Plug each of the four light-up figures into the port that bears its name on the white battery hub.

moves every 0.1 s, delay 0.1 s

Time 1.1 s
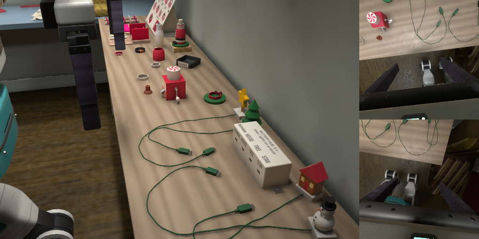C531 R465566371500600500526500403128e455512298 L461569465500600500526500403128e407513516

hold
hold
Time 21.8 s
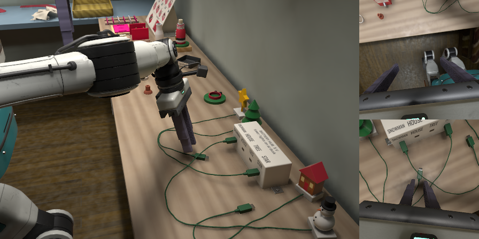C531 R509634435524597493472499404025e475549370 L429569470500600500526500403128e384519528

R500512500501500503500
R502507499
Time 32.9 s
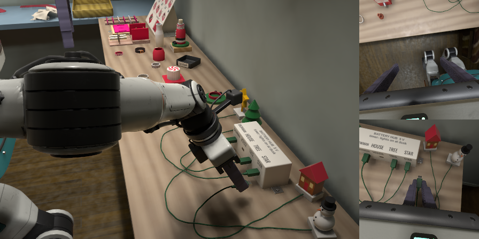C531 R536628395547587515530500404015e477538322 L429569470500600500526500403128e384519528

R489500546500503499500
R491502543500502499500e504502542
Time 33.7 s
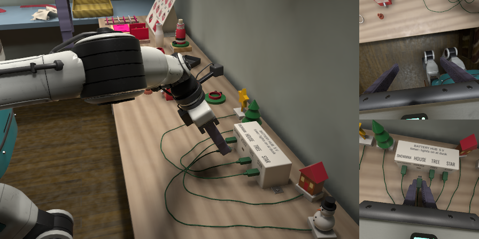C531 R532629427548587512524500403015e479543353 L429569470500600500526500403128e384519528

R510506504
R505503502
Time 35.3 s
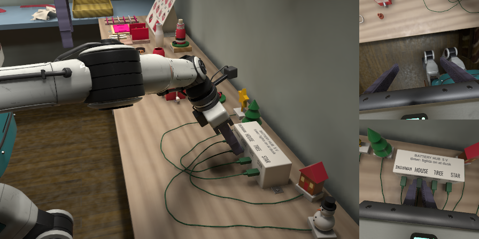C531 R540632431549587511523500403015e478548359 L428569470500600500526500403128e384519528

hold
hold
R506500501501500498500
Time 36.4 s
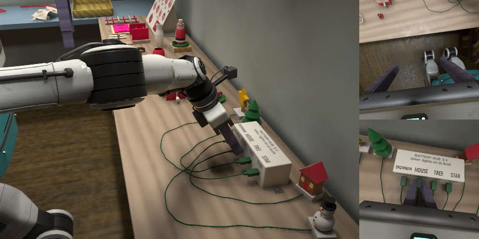C531 R540632431549586512524500403015e479548358 L429569470500600500526500403128e384519528

hold
hold
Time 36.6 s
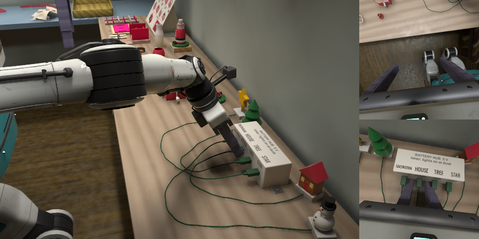C531 R540632431549586512524500403032e478548358 L429569470500600500526500403128e384519528

R500500500
R497495499
R492486498
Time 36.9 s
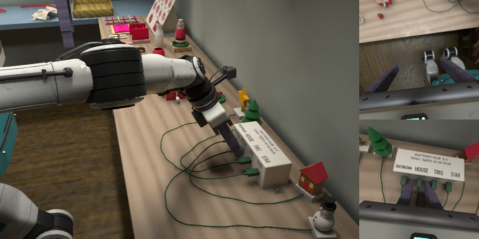C531 R540632430549587512524500403032e478547358 L429569470500600500526500403128e384519528

R485477497
R479471495
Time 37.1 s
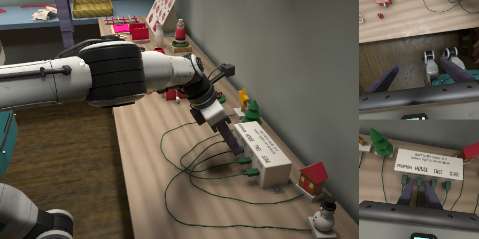C531 R538629430549587512524500403032e479545357 L429569470500600500526500403128e384519528

R475469494500500501528
R474471494
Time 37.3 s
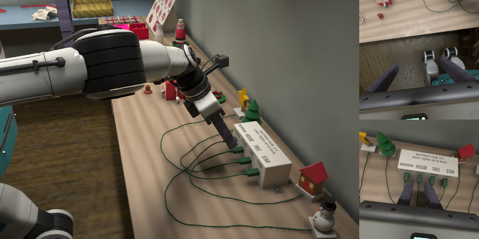C531 R533623429549586512524500403032e479540353 L429569470500600500526500403128e384519528

R475475494
R477478495
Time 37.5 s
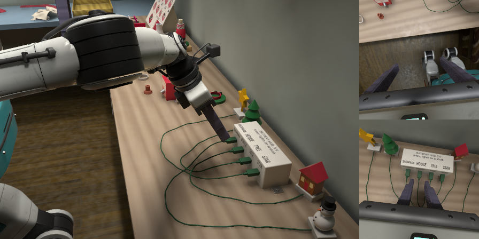C531 R528616428549587512524500403034e478535350 L429569470500600500526500403128e384519528

R481482495
R484486496
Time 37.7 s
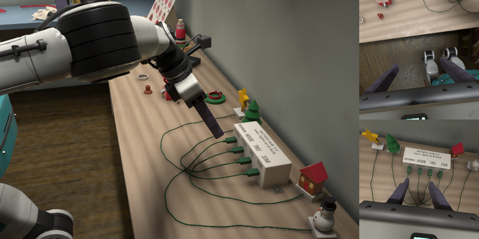C531 R523611426549587512524500403060e478531347 L429569470500600500526500403128e384519528

R490491498
R496496499
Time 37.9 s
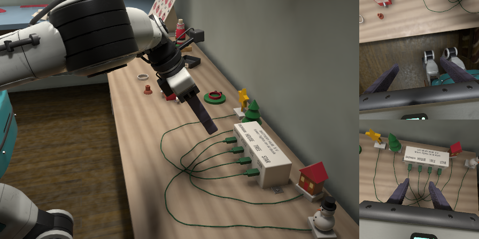C531 R519608425548587512524500403060e477528346 L429569470500600500526500403128e384519528

hold
hold
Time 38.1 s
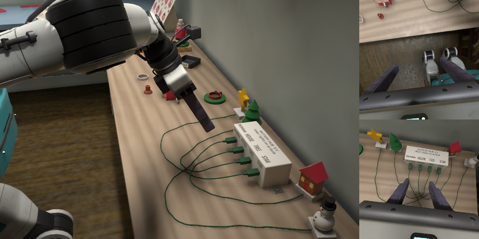C531 R518607425548587512524500403060e477528345 L429569470500600500526500403128e384519528

hold
hold
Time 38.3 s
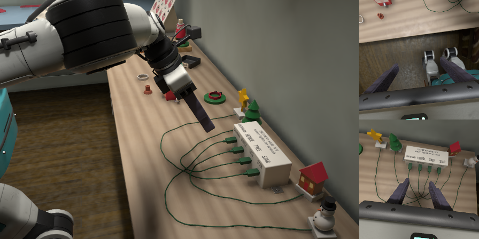C531 R518607425548587512524500403060e477528345 L429569470500600500526500403128e384519528

hold
hold
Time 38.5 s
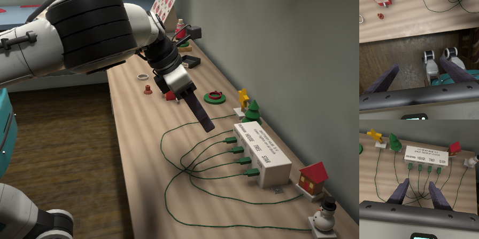C531 R518607425548587512524500403060e477528345 L429569470500600500526500403128e384519528

hold
hold
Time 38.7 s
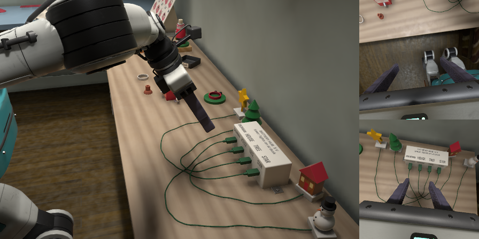C531 R518607425548587512524500403060e477528345 L429569470500600500526500403128e384519528

hold
hold
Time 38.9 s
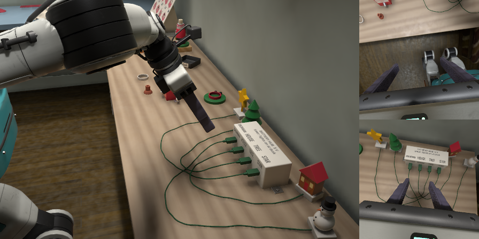C531 R518607425548587512524500403060e477528345 L429569470500600500526500403128e384519528

done
